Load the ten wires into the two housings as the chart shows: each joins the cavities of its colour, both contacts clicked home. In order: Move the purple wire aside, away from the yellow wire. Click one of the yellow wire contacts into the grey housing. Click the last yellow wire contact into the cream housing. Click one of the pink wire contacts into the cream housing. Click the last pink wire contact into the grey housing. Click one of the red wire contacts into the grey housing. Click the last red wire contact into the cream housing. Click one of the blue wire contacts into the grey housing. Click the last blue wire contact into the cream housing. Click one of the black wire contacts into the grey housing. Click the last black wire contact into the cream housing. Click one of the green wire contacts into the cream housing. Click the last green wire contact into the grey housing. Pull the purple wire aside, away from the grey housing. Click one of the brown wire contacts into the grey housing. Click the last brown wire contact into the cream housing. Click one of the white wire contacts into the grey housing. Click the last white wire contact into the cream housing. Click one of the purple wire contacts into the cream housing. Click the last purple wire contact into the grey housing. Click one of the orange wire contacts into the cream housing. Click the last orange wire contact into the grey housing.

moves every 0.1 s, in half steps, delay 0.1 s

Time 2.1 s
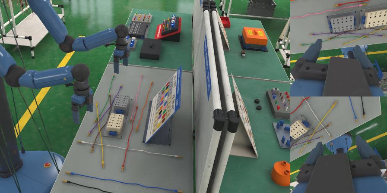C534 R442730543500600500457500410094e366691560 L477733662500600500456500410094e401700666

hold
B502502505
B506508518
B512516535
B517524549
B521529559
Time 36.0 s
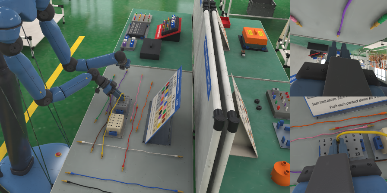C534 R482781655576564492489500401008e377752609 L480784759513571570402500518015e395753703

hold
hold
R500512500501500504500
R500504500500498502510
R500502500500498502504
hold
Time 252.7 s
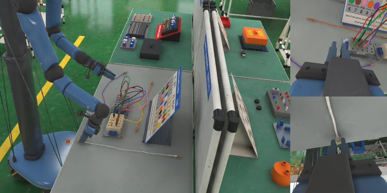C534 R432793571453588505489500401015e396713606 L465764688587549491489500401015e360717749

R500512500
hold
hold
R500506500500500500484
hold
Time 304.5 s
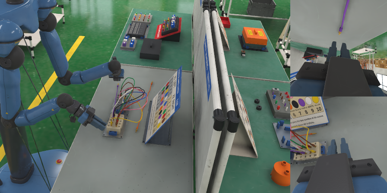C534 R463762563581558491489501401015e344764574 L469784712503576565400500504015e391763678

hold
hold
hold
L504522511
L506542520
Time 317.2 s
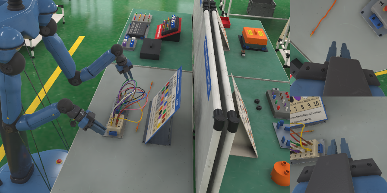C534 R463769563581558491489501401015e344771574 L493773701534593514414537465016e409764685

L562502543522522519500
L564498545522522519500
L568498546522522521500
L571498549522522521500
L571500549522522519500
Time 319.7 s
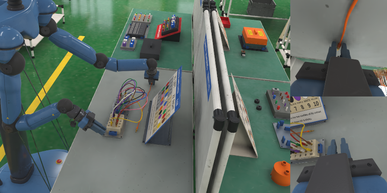C534 R463769563581558491489501401015e344771574 L527795727509588547402500518016e443736689

hold
hold
hold
hold
hold
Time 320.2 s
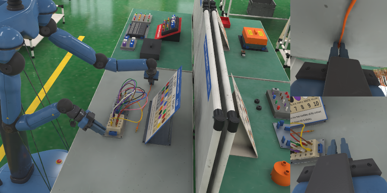C534 R463769563581558491489501401015e344771574 L527795727509588547402500518008e443737689

hold
hold
L503492497491498494500
L503476497482496488500
L497452512477494485500
L488436526473494482500
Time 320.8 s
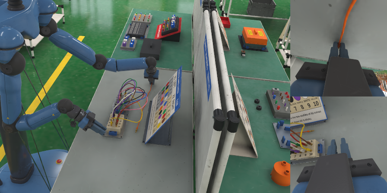C534 R463769563581558491489501401015e345771574 L528791726513591539401508515008e440740692

L478428544473492482500
L470428559475490484500
L468428569476490487500
L466432570478492487500
L462434571480492487500
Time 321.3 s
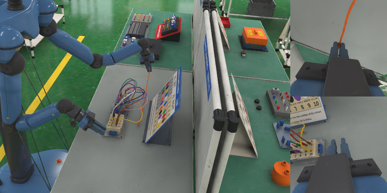C534 R463769563581558492489501401015e344771574 L521772741526595519403526503008e434743705

L459434573482490490500
L459436573482490488500
L459438573482490488500
L459438575482490488500
L457436574483490486500
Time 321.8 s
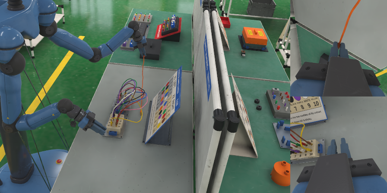C534 R463769563581558492489501401015e344771574 L509754761536593505408537489008e430738721

L455440574483490486500
L453438573483488486500
L451440571483488486500
L451440571483488484500
L449440571482488482500
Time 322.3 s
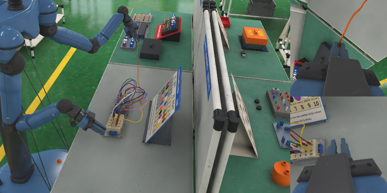C534 R463769563581558492489501401015e344771574 L496738781549587495415546473008e422731737

L445440570480488481500
L442440567480486481500
L441440563478484481500
L439446554476484480500
L439452542474486480500
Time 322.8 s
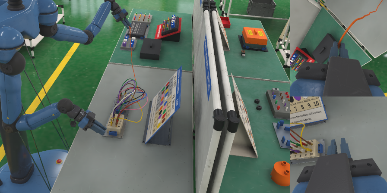C534 R463769563581558492489501401015e344771574 L481721799565575486430553452008e409723751

L443462524471486481500
L450472505469486485500
L456484484468486489500
L462494467466488488500
L467506447465490490500
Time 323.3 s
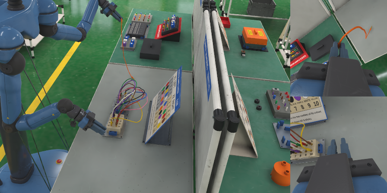C534 R463769563581558491489501401015e344771574 L466713801578558477446545429008e398728753

L470514434465492492500
L475520419464494494500
L478526405462496496500
L482532398464498496500
L485534394467500499500
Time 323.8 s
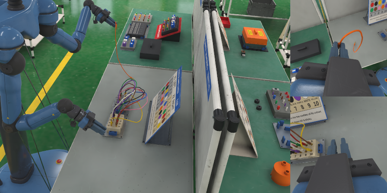C534 R463769563581558491489501401015e344771574 L459718780583544466454522414008e391747740

L489534393469504499500
L491532393471506502500
L491532392472506504500
L494532390474508505500
L496528390476508507500
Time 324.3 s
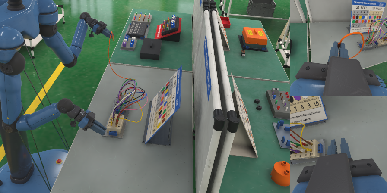C534 R463769563581558491489501401015e344771574 L456727751582534454452497412008e387762720

L498526389479510512500
L500524389480512514500
L504522388482512515500
L506522389484514515500
L508522389484514515500
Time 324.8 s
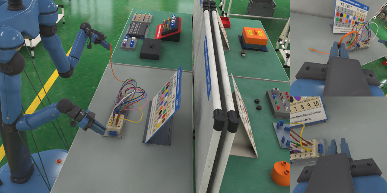C534 R463769563581558491489501401015e344771574 L456734721574532441446475420008e384769702

L510522390484514515500
L510524390485514513500
L510524392488514510500
L508526391490512508500
L506526393493512505500
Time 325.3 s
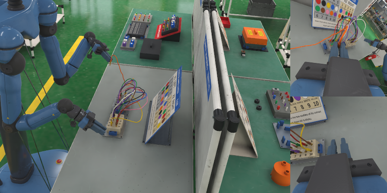C534 R463769563581558491489501401015e344771574 L459740691561531428441458431008e379772687

L502526392496510499500
L499528393499508496500
L495528394501506494500
L493528394505502495500
L493530394508500493500
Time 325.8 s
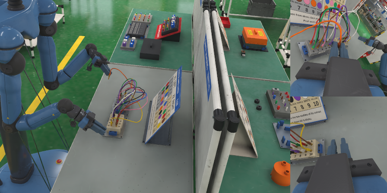C534 R463769563581558491489501401015e344771574 L459747661556529423435457437008e363772676

L490532397508496492500
L489532401510492492500
L491532410512486492500
L494532419513482495500
L498532428515480495500
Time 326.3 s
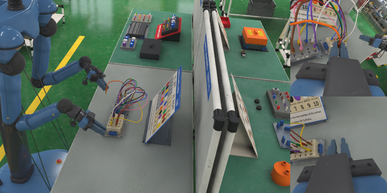C534 R463769563581558491489501401015e344771574 L457756635564532430439466428008e346769683

L503532439515478495500
L509530449517476496500
L517530461519472496500
L527532471519470498500
L535532481518468500500
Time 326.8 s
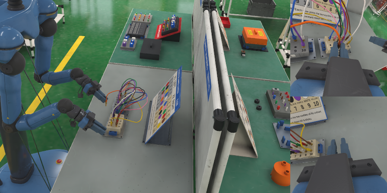C534 R463769563581558491489501401015e344771574 L460765621579540453457481412008e355770692

L539532490520468500500
L536530494520470500500
L532528495518472502500
L526524494514478501500
L517518496510484502500
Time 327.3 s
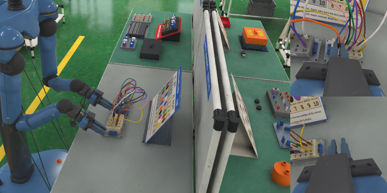C534 R463769563581558491489501401015e344771574 L470773618587546484484497401008e369772683

L509508498506492501500
hold
hold
hold
L498502502
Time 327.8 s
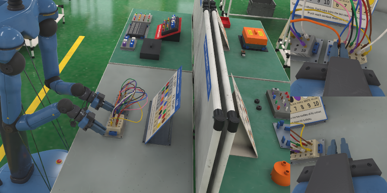C534 R463769563581558491489501401015e344771574 L472775618588547490489500401008e370773681

L498504502
L498514502
L498522502
L498518500
hold
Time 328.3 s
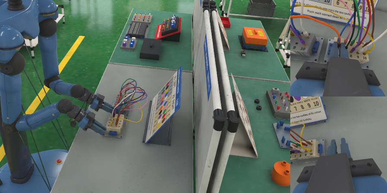C534 R463769563581558491489501401015e344771574 L471778618588546490489500401008e369772682

hold
hold
L500510500500500502500
L500520500501500504500
L500528500
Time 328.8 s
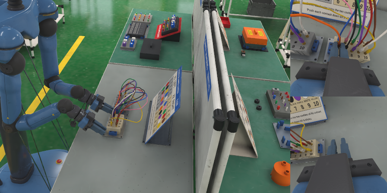C534 R463769563581558491489501401015e344771574 L471779618588546490489500401008e369772682

L500532500501500506500
L500526500
hold
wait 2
L500512500501500504510
L502504500502500502504
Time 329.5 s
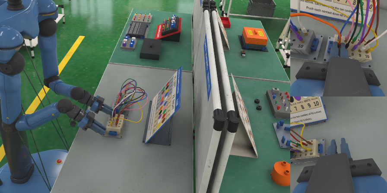C534 R463769563581558491489501401015e344771574 L471781618588546490489500401008e369772683

hold
L504498501
L515470499
L525444499
L523444499
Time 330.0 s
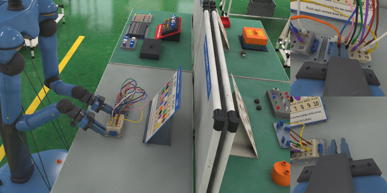C534 R463769563581558491489501401015e344771574 L473776618587548490489501401010e371773680

hold
L500496500
hold
hold
hold
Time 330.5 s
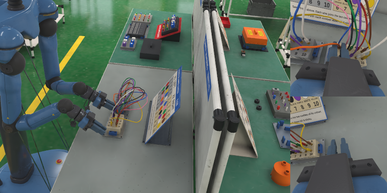C534 R463769563581558491489501401015e345771574 L475773618588547490489500401012e372773679

hold
hold
hold
hold
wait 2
L502500500500500500503
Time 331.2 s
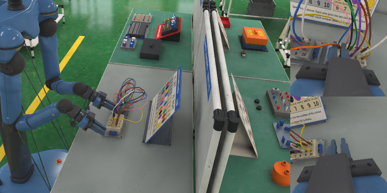C534 R463769563581558491489501401015e344771574 L475773618588547490489500401012e372773679

L502502500
L504506499
L509510498
L511512498
L509512498
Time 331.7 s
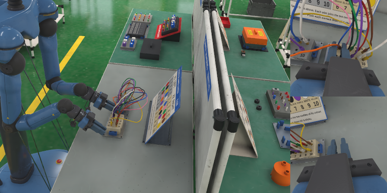C534 R463769563581558491489501401015e344771574 L476775617588547490489500401016e373773678

hold
hold
L502500500
hold
hold
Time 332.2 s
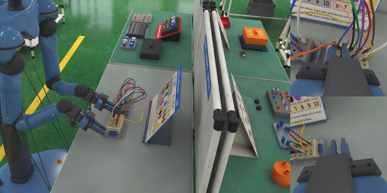C534 R463769563581558491489501401015e344771574 L477776617588547490489500401016e373773678

hold
L502502500
L502502498500500500497
L502502498
hold
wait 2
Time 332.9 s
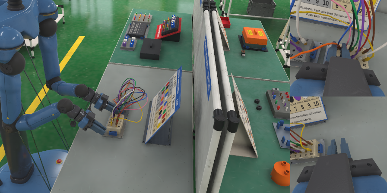C534 R463769563581558491489501401015e344771574 L477776617588547490489500401014e373773678

L502502500500500500497
hold
hold
hold
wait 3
L497496503
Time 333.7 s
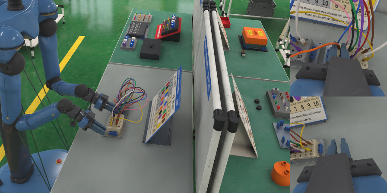C534 R463769563581558491489501401015e344771574 L477776617588547490488500401012e373773678

L491492504
L483490504500500500497
L478490505
L485494505
hold
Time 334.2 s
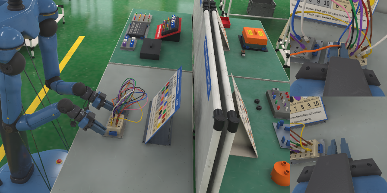C534 R463769563581558491489501401015e345771574 L473774618588547490488500401009e371773680

hold
hold
hold
hold
L498498500500500500495
L498500500500500500495
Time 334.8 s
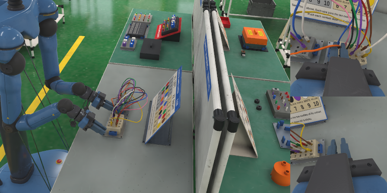C534 R463769563581558491489501401015e344771574 L473774618588547490488500401009e371773680

L500500500500500500495
hold
hold
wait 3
L498498500502500509500
L498498500504500519500
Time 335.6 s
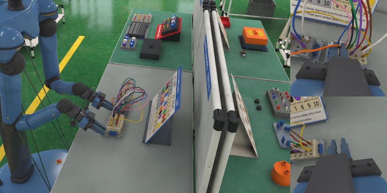C534 R463769563581558491489501401015e344771574 L473774618587548490488500401008e372773679

L500498500505498526500
L498498500504498530500
L498498500503500531500
L498500500503500531500
L498500500503500525500
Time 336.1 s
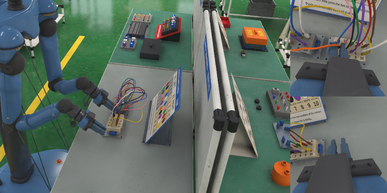C534 R463769563581558491489501401015e344771574 L473774618572569492489500401008e381772670

L498500502502500517500
hold
L500498500
L500498500500500500500
hold
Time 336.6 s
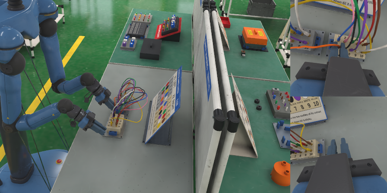C534 R463769563581558491489501401015e344771574 L472774618564576493489500401008e384771668

hold
L500502500
L498506500
L498516500
L500522500
L500516500
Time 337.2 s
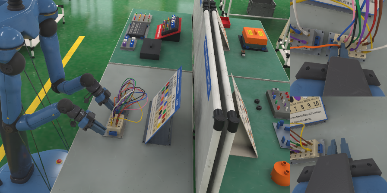C534 R463769563581558491489501401015e344771574 L472776618565576493489500401008e383771669

hold
hold
L498514500
L498524500501500504500
L498528500501500506500
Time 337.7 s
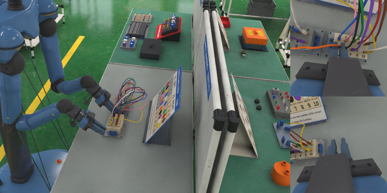C534 R463769563581558491489501401015e344771574 L472778618565576493489500401008e382771670

L498528502
L498526502501502506500
hold
hold
L498512500501500504500
L500506500502500502510
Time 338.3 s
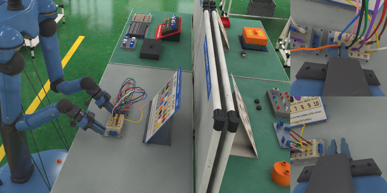C534 R463769563581558491489501401015e344771574 L472780618565576492489500401008e382771670

L500504500500500502504
L500504500500500502500
hold
hold
hold
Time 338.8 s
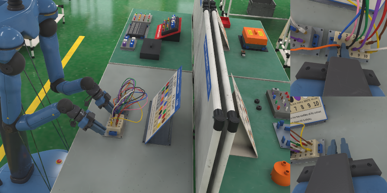C534 R463769563581558491489501401015e344771574 L472780618564576493489500401012e382772670

hold
hold
L496496501
L479478501
L464456504
L460428503503502497500
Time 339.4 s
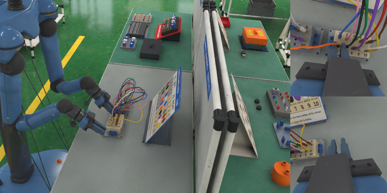C534 R463769563581558491489501401015e345771574 L469777618564576493489500401012e381772670

L465408500506504493500
L477396503508508492500
L490398510514512491503
L502428529522516495500
L508460549529518498500
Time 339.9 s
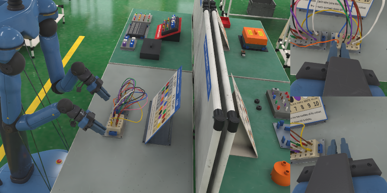C534 R463769563581558491489501401015e344771574 L462752620569572494481510402012e387770663

L508488565533518499500
L511506572533518501500
L512518576534516504500
L511522578534516504500
L510524576534516505500
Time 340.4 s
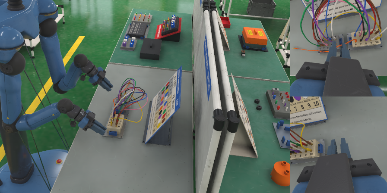C534 R463769563581558491489501401015e344771574 L465752639567574505464538414015e386771669

L510522574533514507500
L509516572533514509500
L508510567532516511500
L506506565532516511500
L504506564532516511500
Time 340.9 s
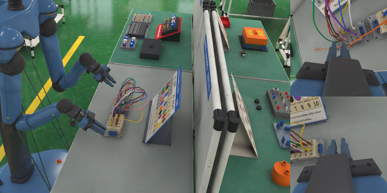C534 R463769563581558491489501401015e344771574 L468756659562576518448557436015e384772673

L504504564532516513500
L504504566532516513500
L504506566529518515500
L504508564529518517500
L506508565529518519500
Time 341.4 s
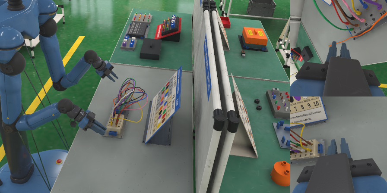C534 R463769563581558491489501401015e344771574 L469758677556577530432564464015e384772676

L510510564527516518500
L515510563526516520500
L519510562525516524500
L523510562525514526500
L529508564523514526500
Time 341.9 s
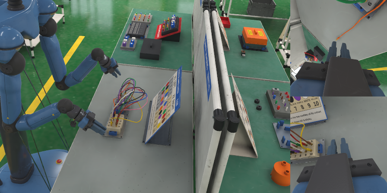C534 R463769563581558491489501401015e344771574 L472761695546579541416553491015e390771678

L533508565521514525500
L535508565521514527500
L535508563520514529500
L536512561520514529500
L532522556521516527500
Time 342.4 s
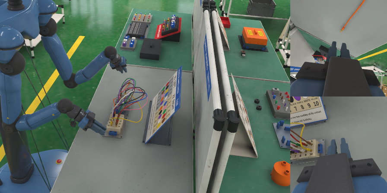C534 R463769563581558491489501401015e344771574 L482764713530580551405528512015e403767681

L528534549519516527500
L521558535517516524500
L511578523514514521500
L503578507509510514500
L499564496507506506500
